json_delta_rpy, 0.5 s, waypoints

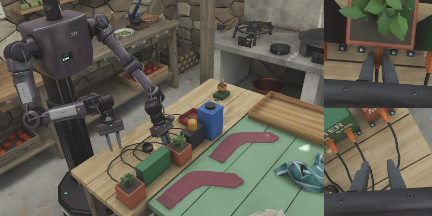R 537 -126 148, 34 -17 -93, -45 -89 0, 30. L 638 107 54, 38 -1 -92, -2 -100 0, 13. Base. Camera 1421 -708 1014, -59 60 -55, 74 67 -7

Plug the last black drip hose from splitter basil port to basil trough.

{"right": {"position": {"x": 0.0, "y": 0.2, "z": 0.1}}, "left": {"position": {"x": -1.5, "y": 0.1, "z": 1.9}, "rotation": {"roll": 0.0, "pitch": -0.1, "yaw": 0.1}, "grip": 0.32}, "base": {"forward": 0.1, "left": 0.0, "turn_left": 0.0}}
